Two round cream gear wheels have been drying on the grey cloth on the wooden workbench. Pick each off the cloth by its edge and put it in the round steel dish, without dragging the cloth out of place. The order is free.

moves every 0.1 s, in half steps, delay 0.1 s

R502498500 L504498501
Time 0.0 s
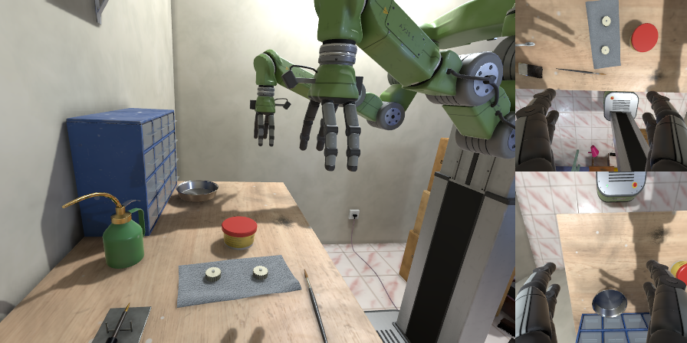C517 R503538480500600500511500401126t518426647i518574647m482574647r482426647e577495489 L527523363500600500489500599126t518574647i518426647m482426647r482574647e597487383

R503498492t500506500i500494500m500494500r500506500 L505496493500498500500
R503498478500498502500t500512500i500489500m500489500r500511500 L509492479500494502500
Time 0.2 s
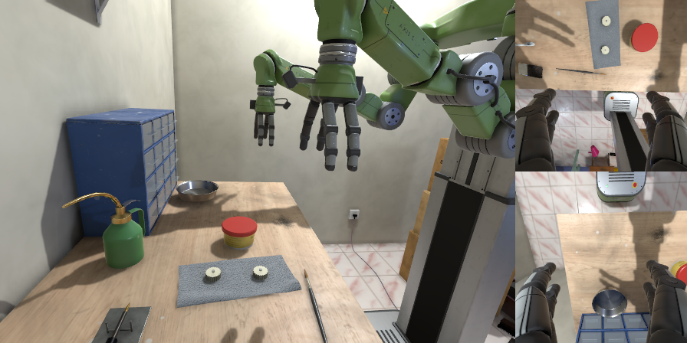C517 R502538480500600500511500401126t518426647i518573647m482573647r482426647e577495489 L527523363500600500489500599126t518574647i518426647m482426647r482574647e597487383

R502496460499496504500t500511500i500489500m500489500r500511500 L517486458500486502500e503500482
R501494439497494506500t500509499i500490499m500490499r500511499e496502487 L523480441499476504500e504500476
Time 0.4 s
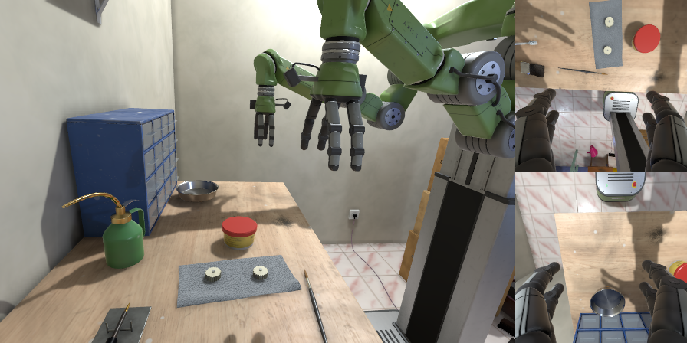C517 R502538477499600500512500401114t518435647i518565647m482565647r482435647e577495488 L528522360499600500486500599126t518574647i518426647m482426647r482574647e598487383

R500492421497490508500t500506500i500489500m500489500r500511500e498496486 L527476429497470506500e506498473
R500490407495486509500t500505500i500489500m500489500r500511500 L525474429497466506500e506494473
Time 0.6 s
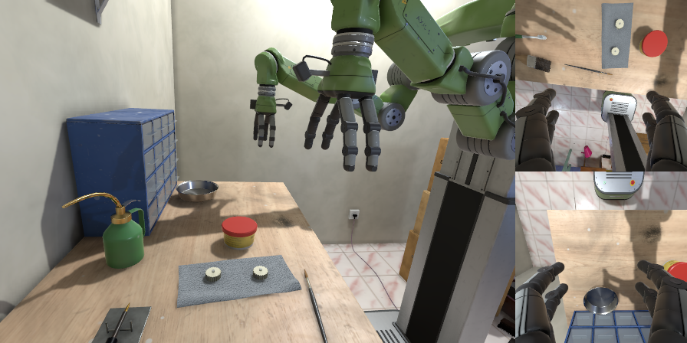C517 R502537468497600498516499401101t518441647i518558647m482558647r482443647e578495484 L531519351497600499473500596126t518574647i518426647m482426647r482574647e599486379

R501490399494484511500t500506500i500488500m500488500r500512500e497502477 L527476429497466506500e506494473
R501490399494484511500t500507500i500489500m500489500r500511500e501500478 L529476430497466506500e507494471
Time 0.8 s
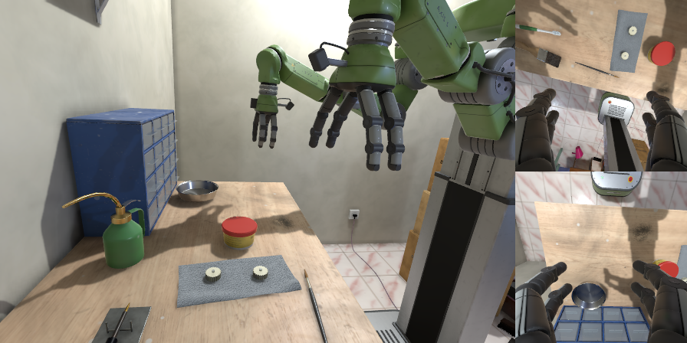C517 R502536457493600496521498402091t518444647i518551647m482551647r482449647e578495480 L534517343495600498461500592126t518574647i518426647m482426647r482574647e600486376

R501490401494482513500t500508500i500489500m500489500r500511500e499496478 L531474432497468506500e507492471
R501490401494480515500t500508500i500488500m500488500r500512500 L529474432497472504500
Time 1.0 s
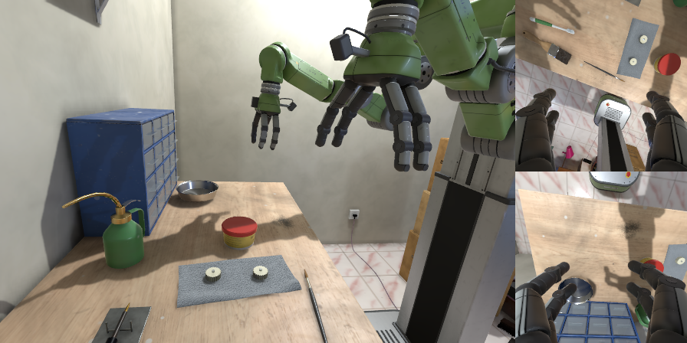C517 R502536449490599495526497403082t518448647i518546647m482546647r482455647e578495478 L536515338494600497453500588126t518574647i518426647m482426647r482574647e601485374

R501490399492480515500t500508500i500488500m500488500r500512500 L525478443497482504500
R501492401492480515500t500509500i500489500m500489500r500511500 L518484460
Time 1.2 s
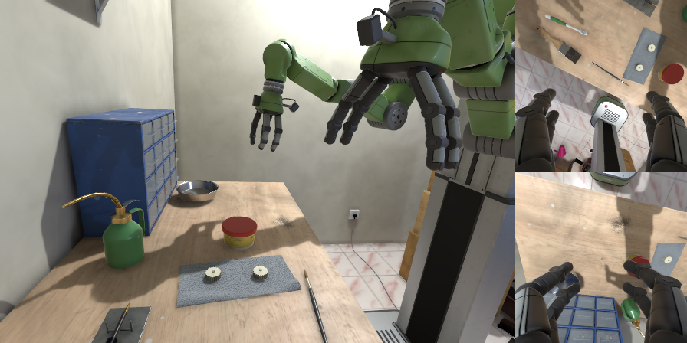C517 R501535438486599492533497406070t518453647i518539647m482539647r482461647e579495473 L538513330493600496445500583126t518574647i518426647m482426647r482574647e602484371

R501492401492480515500t500509500i500495500m500495500r500505500 L511490479
R501490403491478517500t500511500i500496500m500496500r500504500 L505494495
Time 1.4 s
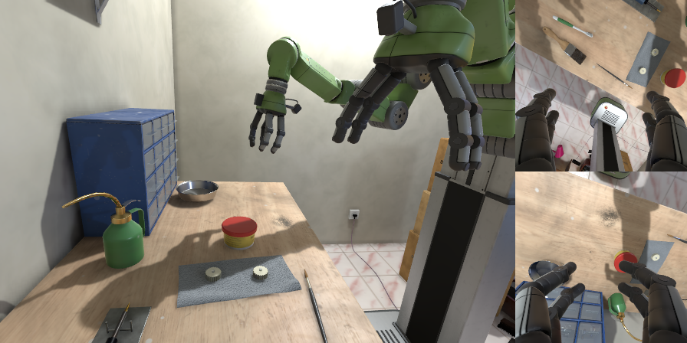C517 R501534424481597487542496409056t518460647i518532647m482532647r482468647e579496467 L540511326492600496444499583126t518574647i518426647m482426647r482574647e602482368

R501490403491478517500t500501499i500497499m500497499r500503499
R501490403492480515500t500509498i500483496m500483496r500517496
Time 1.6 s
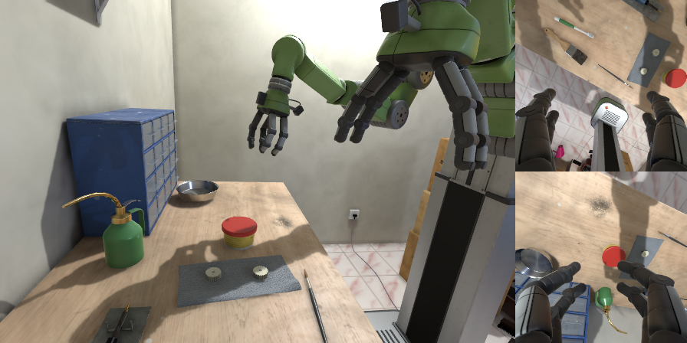C517 R501533413476596483549497413050t518465647i518531647m482531647r482470647e579497462 L540511326492600495444500583126t518574647i518426647m482426647r482574647e602482368

R501490403490480515500t500503500i500499500m500499500r500501500
R501490403490480515500t500504501r500497501
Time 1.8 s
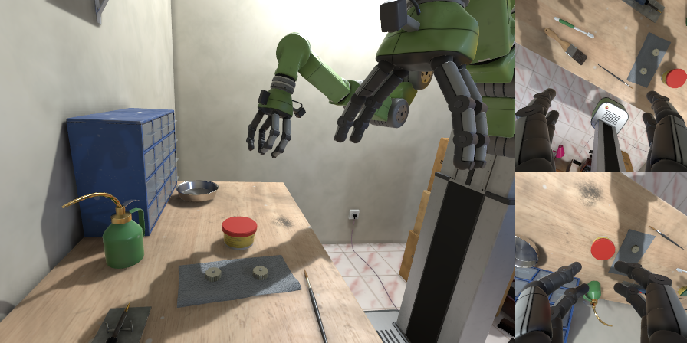C517 R501532405474595480554497416040t518467646i518523645m482523645r482477645e579497460 L540511326492600495444500583126t518574647i518426647m482426647r482574647e602482368

R501492403492482515500t500502501
R501490401492482515500
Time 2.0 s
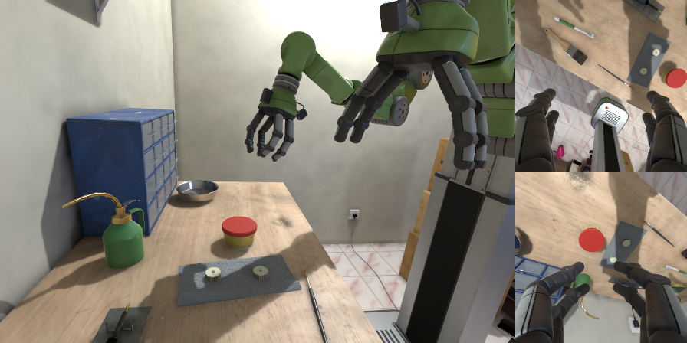C517 R500531395472593475560497420043t518468647i518527646m482527646r482473646e578496456 L540511326492600495444500583126t518574647i518426647m482426647r482574647e602482369

R501490403492484513500t500501500
R501490405494486511500
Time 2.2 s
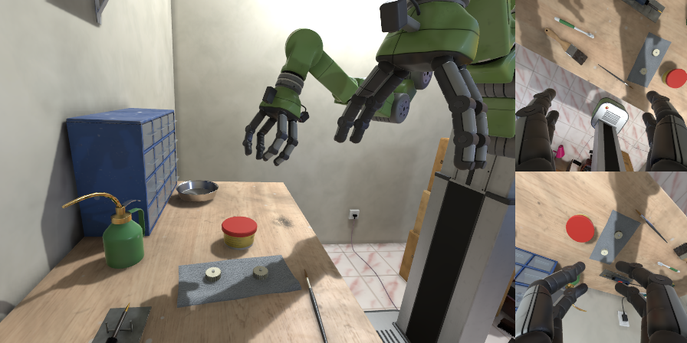C517 R500531384469591471565498424043t518470647i518529647m482529647r482471647e578495451 L540511326492600495444500583126t518574647i518426647m482426647r482574647e602482369

R499492413495488509500
R499492425495490507500
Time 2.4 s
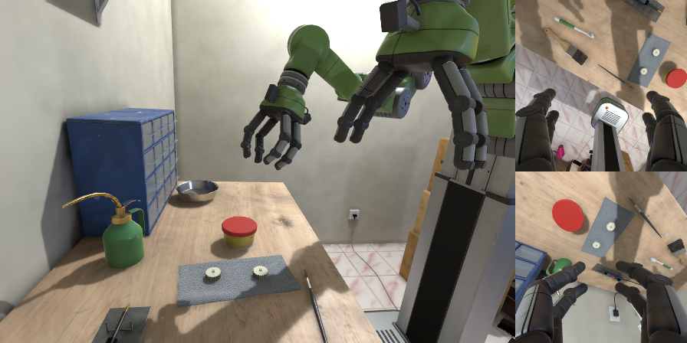C517 R500530371467589468569499428043t518470647i518529647m482529647r482471647e576489443 L540511326492600495444500583126t518574647i518426647m482426647r482574647e602482369

R499494443495494505500
R500494462497498504500 L504496503
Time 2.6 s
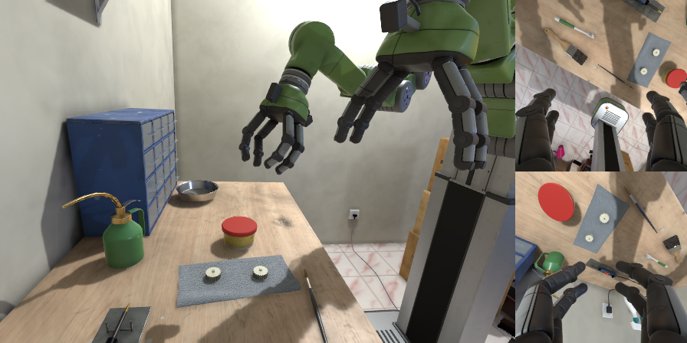C517 R500529364467588466571500429043t518470647i518529647m482529647r482471647e576485439 L540511326492600495444500583126t518574647i518426647m482426647r482574647e602482369

R501496482
hold
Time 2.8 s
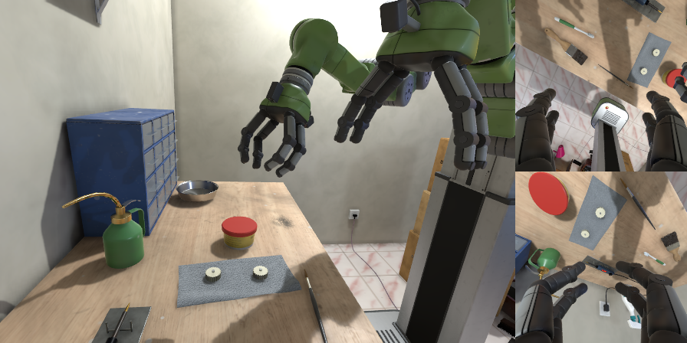C517 R500529361466588466571500429043t518470647i518529647m482529647r482471647e575483438 L540511326493600495444500583126t518574647i518426647m482426647r482574647e602482369

R501498504e496512497 Le496498497
Re498510500
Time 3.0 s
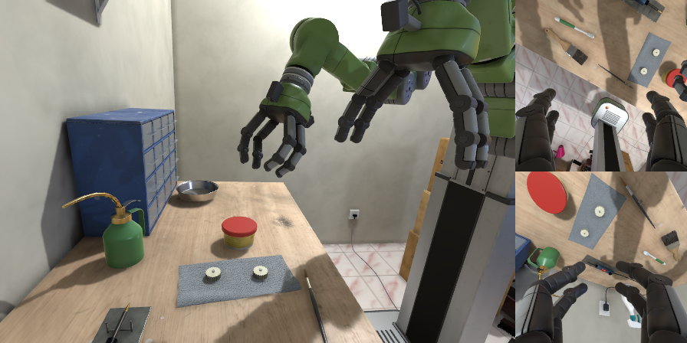C517 R499529361466588466571500429043t518470647i518529647m482529647r482471647e575483437 L540511326492600495444500583126t518574647i518426647m482426647r482574647e603482369

hold
hold
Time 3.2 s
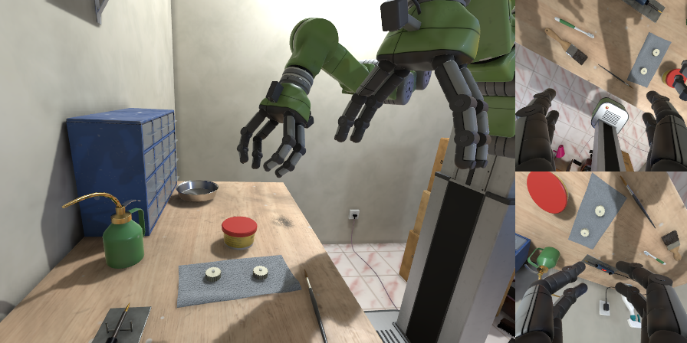C517 R499529361466588466571500429043t518470647i518529647m482529647r482471647e575484437 L540511326493600495444500583126t518574647i518426647m482426647r482574647e603482369

R505502505 L502502502
R505510505e500508500 L502510502e492516497
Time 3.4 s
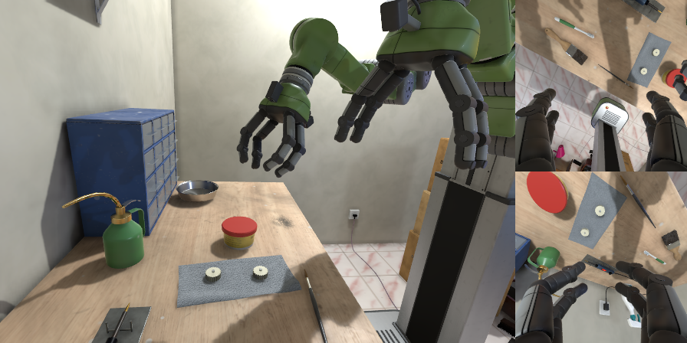C517 R499529361466588466571500429043t518470647i518529647m482529647r482471647e575484437 L540511326493600495444500583126t518574647i518426647m482426647r482574647e603482369

R503520505e500520500 L503520505e494528497
R503532505e498532500 L503532505e494536497
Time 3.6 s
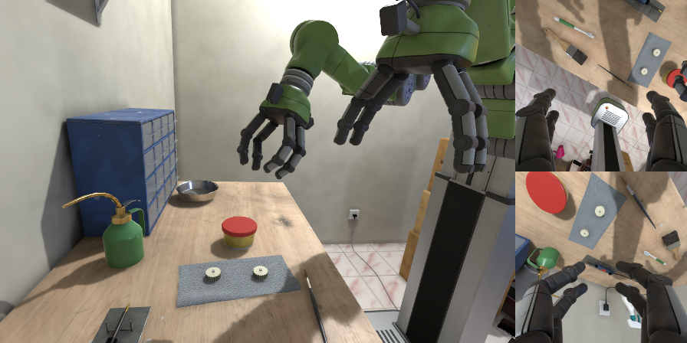C517 R499531361466588466571500429043t518470647i518529647m482529647r482471647e575485437 L540513326493600495444500583126t518574647i518426647m482426647r482574647e602483369

R503540505e498540500 L502540502e494544497
R503550505e498548500 L502550502e494552497
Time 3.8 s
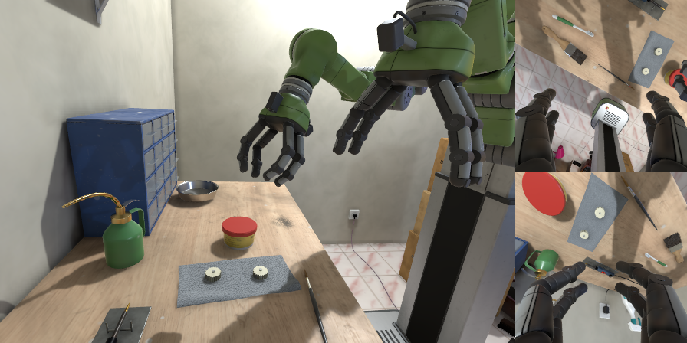C517 R499536361466588466571500429043t518470647i518529647m482529647r482471647e575491437 L540518326493600495444500583126t518574647i518426647m482426647r482574647e602489368

R503558505e498552500 L504558503e496560497
R503558505e498550500 L504558503e496560497
